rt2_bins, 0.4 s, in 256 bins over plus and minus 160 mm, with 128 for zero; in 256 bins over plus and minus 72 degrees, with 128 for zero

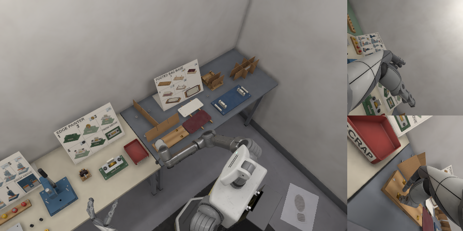R 599 -116 54, -7 -43 -90, 97 -23 3, 5, tips 16 35 134, 17 65 135, 7 47 79, -11 43 71. L 508 452 488, 57 -81 17, -82 -57 2, 104, tips 9 10 133, 25 -112 135, 7 -113 135, -11 -113 131. Base. Camera 96 518 1735, 31 -45 -84, -79 -62 4

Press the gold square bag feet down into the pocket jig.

0 129 129 122 128 128 128 240 128 128 128 128 128 128 128 128 128 128 128 128 128 128 128 128 128 128 0 128 128 128 128 128 128 128 128 128 128 128 128 128 128 128
